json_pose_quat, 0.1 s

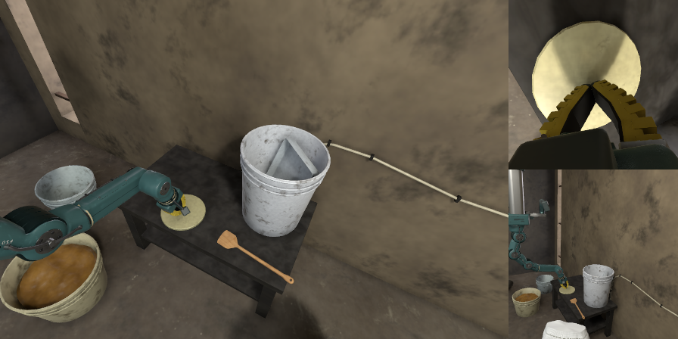R 425 -35 34, 37 2 -93, 93 6 37, 0. Base. Camera -19 -479 829, 68 26 -69, 44 -89 10
{"arm": {"position": [0.425, -0.035, 0.034], "rotation": [0.128, 0.672, 0.717, 0.136], "gripper": 0.000}, "base": [0.000, 0.000, 0.000]}

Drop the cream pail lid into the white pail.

{"arm": {"position": [0.430, -0.036, 0.035], "rotation": [0.129, 0.672, 0.716, 0.136]}, "base": [0.003, 0.000, 0.000]}
